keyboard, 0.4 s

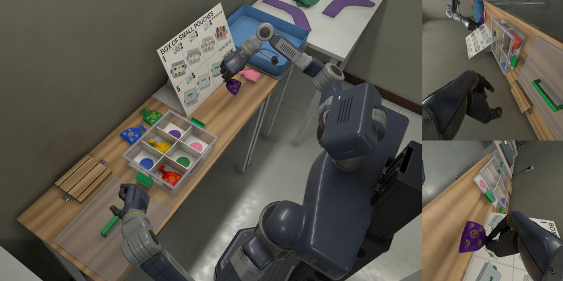R 149 965 1053, -29 93 22, -62 -1 -78, 0, tips 15 35 125, 16 53 126, 6 43 69, -10 41 62, -21 40 56. L -178 893 451, -72 58 38, -47 0 -88, 24, tips 15 -20 124, 15 -74 126, 6 -43 74, -10 -40 66, -21 -39 60. Base. Camera 1086, 7 79 60, 100 -9 0

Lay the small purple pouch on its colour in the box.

R> a67 r14 s65 j1 L> x1
